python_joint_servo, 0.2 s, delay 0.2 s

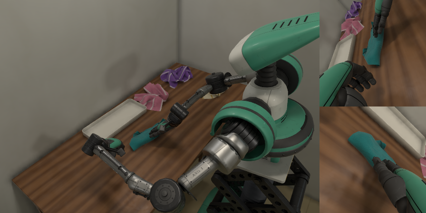R joints 70 4 -83 98 37 -102 92, 397 122 826, -21 0 -98, 97 -10 -21, 30, tips 55 104 74, 27 143 97, 4 154 102, -18 145 97, -40 123 85. L joints 46 64 -32 84 103 -80 -69, 504 352 866, 2 -1 -100, -26 97 -1, 51, tips 14 -14 124, 21 -79 125, 4 -80 126, -13 -80 122, -28 -82 109. Torso joints 223. Base. Camera -70 814 1708, 46 -63 -62, -83 -56 -4
right.servo_j([1.227, 0.063, -1.444, 1.716, 0.652, -1.772, 1.607])
right.gripper.move(0.030)
right.move_thumb(0.055, 0.104, 0.074)
right.move_index(0.027, 0.143, 0.097)
right.move_middle(0.004, 0.154, 0.102)
right.move_ring(-0.018, 0.145, 0.097)
right.move_little(-0.040, 0.123, 0.085)
left.servo_j([0.800, 1.108, -0.557, 1.459, 1.796, -1.402, -1.202])
left.gripper.move(0.051)
left.move_thumb(0.014, -0.014, 0.124)
left.move_index(0.021, -0.079, 0.125)
left.move_middle(0.004, -0.080, 0.126)
left.move_ring(-0.013, -0.080, 0.122)
left.move_little(-0.028, -0.082, 0.109)
torso.move(0.223)
base.move(0.000, 0.000, 0.000)

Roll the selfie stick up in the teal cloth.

right.servo_j([1.195, 0.067, -1.475, 1.700, 0.619, -1.736, 1.615])
right.move_thumb(0.056, 0.104, 0.074)
right.move_index(0.027, 0.144, 0.097)
right.move_middle(0.005, 0.154, 0.102)
right.move_little(-0.040, 0.122, 0.085)
left.servo_j([0.805, 1.103, -0.559, 1.452, 1.793, -1.405, -1.203])
left.move_thumb(0.014, -0.013, 0.124)
left.move_index(0.021, -0.080, 0.125)
left.move_little(-0.027, -0.082, 0.109)
